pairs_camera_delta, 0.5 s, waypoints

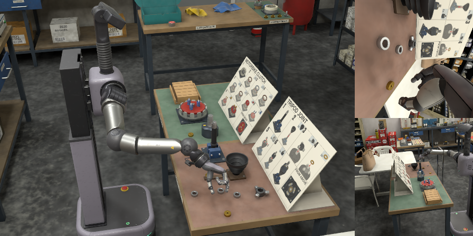R 160 274 1553, 13 97 -20, 99 -10 12, 25, tips 13 13 105, 13 66 106, 5 37 62, -8 33 55. Base. Camera 1123, -2 -86 -52

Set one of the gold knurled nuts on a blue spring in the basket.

position x=+28 y=+38 z=-15 rotation rx=-0.3 ry=+8.0 rz=+4.8 grip=+1 thumb thumb_x=+0 thumb_y=+0 thumb_z=+0 middle middle_x=+0 middle_y=+0 middle_z=+0 ring ring_x=+0 ring_y=+0 ring_z=+0 | base forward=+0 left=+0 turn_left=+0.0
